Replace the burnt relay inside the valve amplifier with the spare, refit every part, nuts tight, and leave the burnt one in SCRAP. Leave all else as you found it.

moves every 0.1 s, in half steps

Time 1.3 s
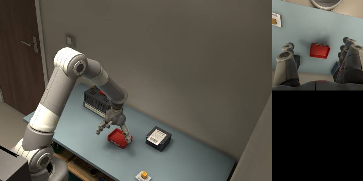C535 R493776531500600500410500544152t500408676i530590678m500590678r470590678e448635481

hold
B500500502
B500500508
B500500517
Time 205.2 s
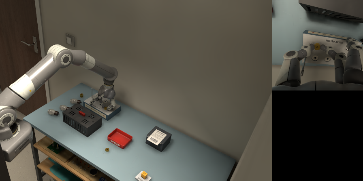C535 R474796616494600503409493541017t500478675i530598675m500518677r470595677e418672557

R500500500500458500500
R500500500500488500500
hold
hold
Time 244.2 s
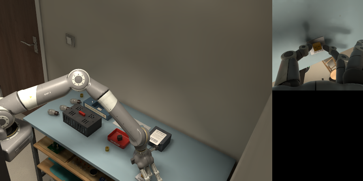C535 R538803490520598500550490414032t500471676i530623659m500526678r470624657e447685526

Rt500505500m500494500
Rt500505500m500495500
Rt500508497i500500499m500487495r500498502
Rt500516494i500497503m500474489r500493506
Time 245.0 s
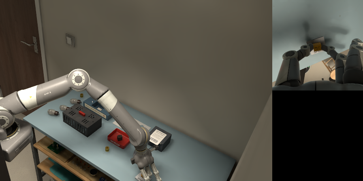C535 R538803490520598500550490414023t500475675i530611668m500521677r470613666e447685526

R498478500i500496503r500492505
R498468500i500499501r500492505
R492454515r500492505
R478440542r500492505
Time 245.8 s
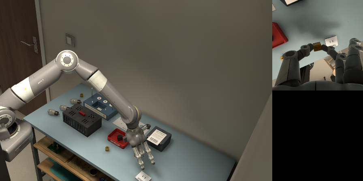C535 R525785513521598500551490414023t500475675i530608670m500521677r470599675e432669540

R435484614
R435488614500498502500
R434492616
R436496615
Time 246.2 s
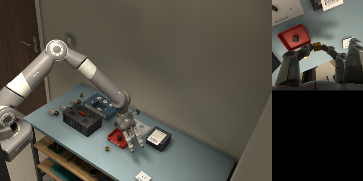C535 R511783538521598501552490415023t500475675i530608670m500521677r470599675e416663553

R437498613500498502500
R435500614
R435502614500498502500e427508551
R435502614500498500500
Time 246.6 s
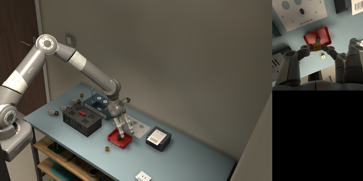C535 R496783563520598501553490416023t500475675i530608670m500521677r470599675e400663564

R437504613500498500500
R437504613
R437506613500498500500
R435508614
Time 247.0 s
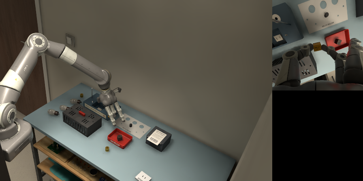C535 R482784588521598501553489416023t500475675i530608670m500521677r470599675e385667572

R435510614500498502500
R437512613
R439514609500496500500
R440514607
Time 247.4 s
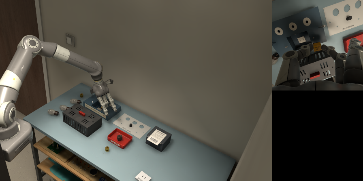C535 R468787613520598500555489417023t500475675i530608670m500521677r470599675e373674579

R448516590
R463518564
R481514536
hold
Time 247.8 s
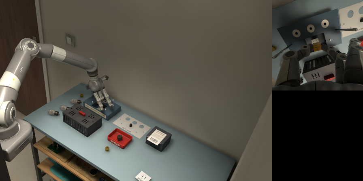C535 R461790625520598500555489417023t500475675i530608670m500521677r470599675e368681582

R498500500
Re496500499
hold
hold
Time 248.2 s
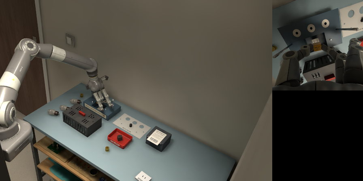C535 R461790625520598501555489417023t500475675i530608670m500521677r470599675e368681582

hold
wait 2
R504512503502484502500
R506526503502470502500
R504536501500476500500
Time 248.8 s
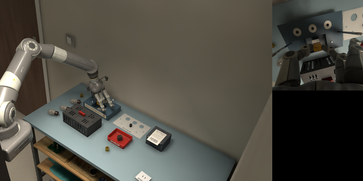C535 R462793625519598503564490424023t500475675i530608670m500521677r470599675e371680581

R500538500500488500500
R498534500
R500526500
R502518500
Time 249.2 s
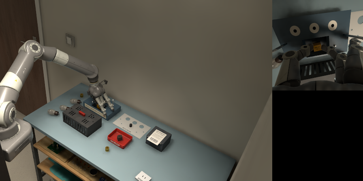C535 R462800626519598504568490428023t500475675i530608670m500521677r470599675e373683582

R500512500
R498514500
R500516500
R500520500
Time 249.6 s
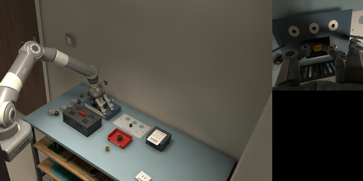C535 R462801626519598504568490427023t500475675i530608670m500521677r470601674e373684583

R500526500
hold
hold
R500528500
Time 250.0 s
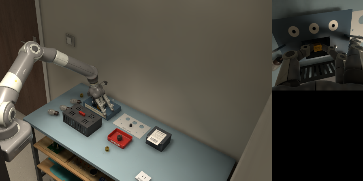C535 R462801626520598504568490427022t500476674i530608670m500522677r470602674e373685583

R500532500r500498501
hold
hold
R500520498
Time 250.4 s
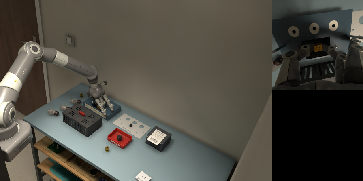C535 R462802626520598504568489427022t500477674i530608670m500522677r470602673e373685583

R500512498
R500502498
R500496498
R500494500
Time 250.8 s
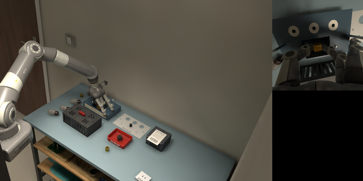C535 R462801625519598504568490427022t500476675i530608670m500521677r470601674e373684583

hold
hold
hold
R500494500
R500488500
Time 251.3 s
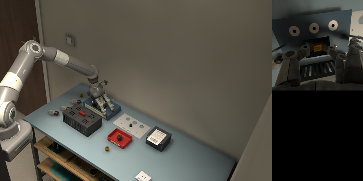C535 R462800626519598504568490427022t500476675i530608670m500521677r470600674e373683582

R500484500
R500480500
R500470500
R500458500e489484494
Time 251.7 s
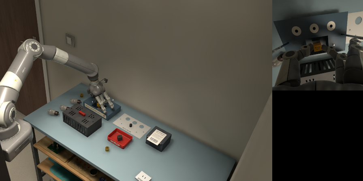C535 R462795626519598504568490427022t500476675i530608670m500521677r470600675e372680581

R500452500
R498458500
R500486498
R500512498
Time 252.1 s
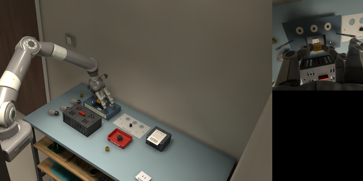C535 R461788626519598505568490427022t500476675i530608670m500521677r470600675e370677580

R500516500
R500504500
hold
hold
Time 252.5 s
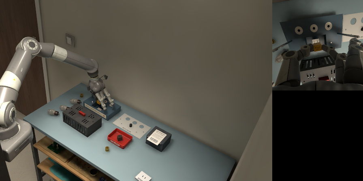C535 R461790625519598504568490427022t500476675i530608670m500521677r470600675e371678580

hold
hold
hold
R500518500500502500500
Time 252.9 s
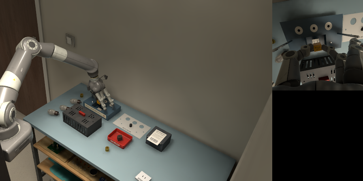C535 R461790626519598504568490427022t500476675i530608670m500521677r470600675e371678580

R500534502498504500500
R500544502
R500542502
R500532500
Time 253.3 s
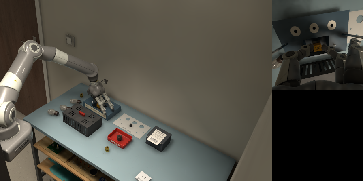C535 R461799626519598503567489426022t500476675i530608670m500521677r470600675e372683582

R500520500502500500500
R500514500
R500512498
R500514500
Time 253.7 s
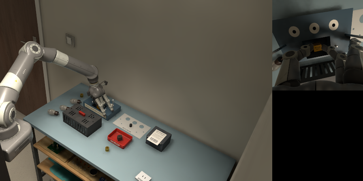C535 R461802626519598504567490426022t500476675i530608670m500521677r470601674e373685583

R500518500
R500520500
R500524500
hold
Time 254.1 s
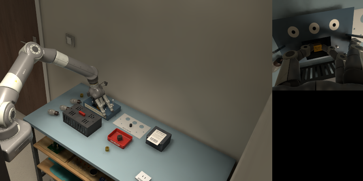C535 R461803626519598504566490426022t500476674i530608670m500522677r470602674e373686583

hold
R500512500
R500506500
R500498500
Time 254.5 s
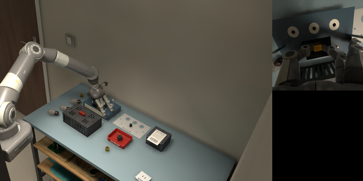C535 R461803626518598504566491426022t500476675i530608670m500522677r470601674e373686583

R500494500
R500494500
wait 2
Rt500511496m500482493
Rt500501500m500499500r500501500
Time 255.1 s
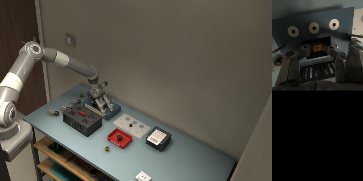C535 R461803626518598504566490426023t500475675i530608670m500521678r470601674e373685583

Rt500499500m500501500r500501500
Rt500498500m500502500r500499500
Rt500497499m500503499r500499500
Rt500496499m500503499
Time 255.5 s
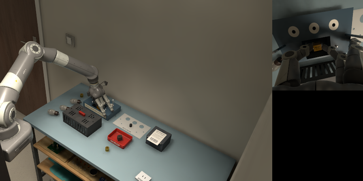C535 R461802626519598504567490426028t500473675i530608670m500524678r470601674e373685583

Rm500503500
Rt500496500
hold
R498504502t500496501
R498494502
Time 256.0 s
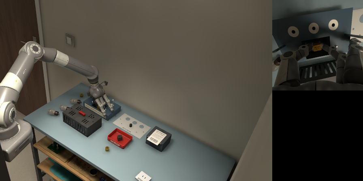C535 R462802626519598504567490426033t500471674i530608670m500527678r470601674e373685583

R498474502t500496501
R500444500
R500414498t500500501i500505496m500502500r500507496
R502398498498498500500i500509494r500515490
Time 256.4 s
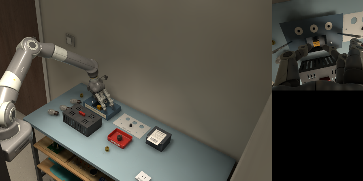C535 R461787626519598504567490426037t500468675i530610669m500528678r470605672e371678581

R509396495498494502500i500510493r500518488e493452479
R530412484494474503500i500511491r500514490
R563438464490446503500i500508493m500501500r500509492
R588470447487426504500i500505496r500505495
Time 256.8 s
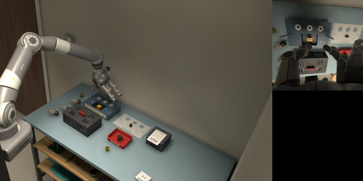C535 R471771620517599504585487449037t500469676i530620662m500529678r470621661e376668575

R596496442487418506500r500504497
R596512444489416507500i500505496
R596524444491416505500
R596536442492416503500i500501499
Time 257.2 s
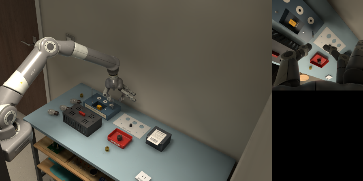C535 R492774608510599504599490512037t500469676i530624658m500529678r470624657e400667566

R599546440494414503500i500501499
R596554442496414503500i500502498
R592564444497418504500
R579568450497428504500
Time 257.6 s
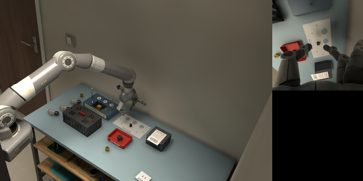C535 R512787595504600504572494569037t500469676i530623659m500529678r470625657e424678556

R555560467498452502500
R528546486500476500500
R508524497502490498500
R500508498
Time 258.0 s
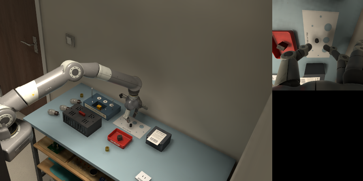C535 R518795592503600504558495581037t500469676i530623659m500529678r470625657e433689552

hold
hold
R500500502
hold
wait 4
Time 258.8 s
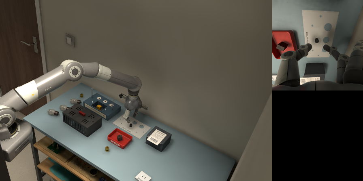C535 R518795592503600505559494581037t500469676i530623659m500529678r470625657e433688552

R500518500t500501500i500502498m500499500e499516510
R500538500498498500500t500506499i500500499m500490498r500497503e503528508
R500552502t500503500i500502498m500497500r500500501e510534503
R502552500t500506498i500502498m500492498r500499501e510534501
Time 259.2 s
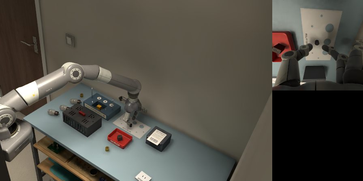C535 R518802592503600504558495581029t500472675i530620661m500524677r470624658e434693553

R500542498t500514495i500500499m500481493r500496503e506526503
R500526500t500504499i500503497m500495499r500500499
R500512500t500496502i500505496m500507503r500505496
Rt500493503i500509492m500513505r500509492
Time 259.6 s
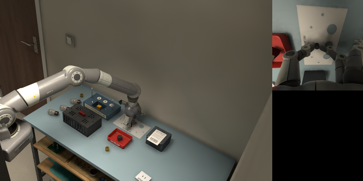C535 R518808592503600504558495581018t500477674i530619662m500518676r470619662e434697553

Rt500494502i500505496r500505496
R500500500t500498501i500504496m500503501r500503497
Rt500503500i500502498m500495500
Rt500512500i500501499m500487500
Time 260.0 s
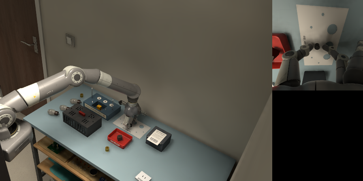C535 R518809592503600504558495581029t500473676i530624657m500525678r470624657e435697553

Rt500505499i500499501m500492498r500499501
Rt500512496i500494505m500483493r500493506
Rt500516493i500493506m500476488
Rt500518492i500492506m500475488r500492506
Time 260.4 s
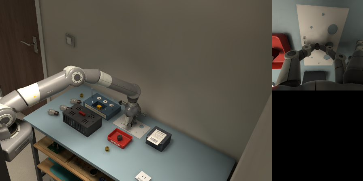C535 R518809592503600504558495581013t500480675i530620661m500516677r470620661e435698553

R500496500t500517493i500492506r500492506
R500486500i500492506r500492506
R500470500i500492505r500492505
R500442500i500492505r500492505
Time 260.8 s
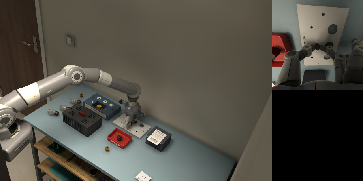C535 R518806592503600504558495581012t500481675i530610668m500516677r470610668e434695553

R500416500i500492505r500492505
R498396502i500492505r500492505
R494386503i500492504r500492504
R478382515
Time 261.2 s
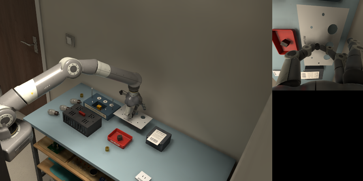C535 R518785593504600504558494581012t500481675i530600674m500516677r470600674e430683552

R460384527i500496502r500496502
R435400546i500496502r500496501
R414422559
R398450569e425452531
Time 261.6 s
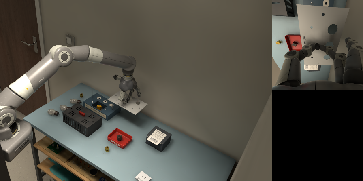C535 R505764601504600504558494581012t500481675i530595676m500516677r470594676e419667554

R393470575
R389490576
R389504574500502502500
R394516573
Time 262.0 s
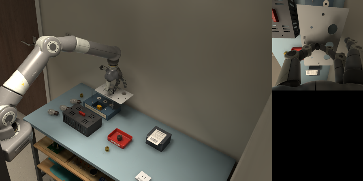C535 R481761618503600504559495581012t500481675i530595677m500516677r470594676e403660560

R402524568
R427528549
R456526528
R482514512
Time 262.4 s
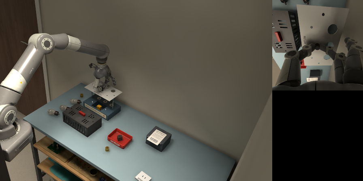C535 R465766629503600504559495581012t500481675i530595677m500516677r470594676e394661565

R496504503
hold
hold
hold
hold
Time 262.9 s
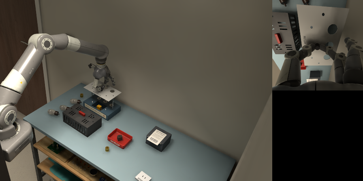C535 R464767629503600504559495581012t500481675i530595677m500516677r470594676e394661565

hold
R502496498
hold
hold
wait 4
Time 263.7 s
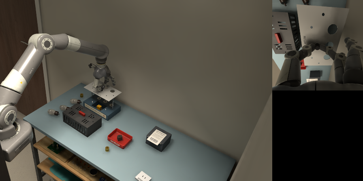C535 R464767629503600504559495581012t500481675i530595677m500516677r470594676e394661565

R498512500
R496526499500500498500
R498528500
R498522500
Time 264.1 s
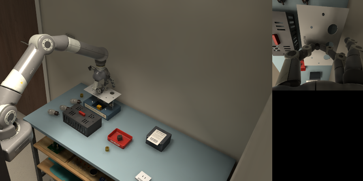C535 R464772629504600504559495581012t500481675i530595677m500516677r470594676e394662566

R500518500
R500514500
R500506500
hold
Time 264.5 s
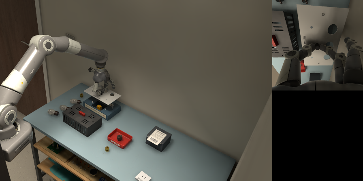C535 R464774629504600504559495581012t500481675i530595677m500516677r470594676e395664566

hold
hold
hold
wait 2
R500512500
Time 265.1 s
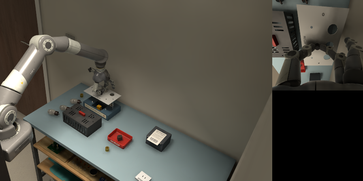C535 R464774629504600504559494581012t500481675i530595677m500516677r470594676e395663566

R500522500e499514510
R500516500
Rt500517493m500476490
hold
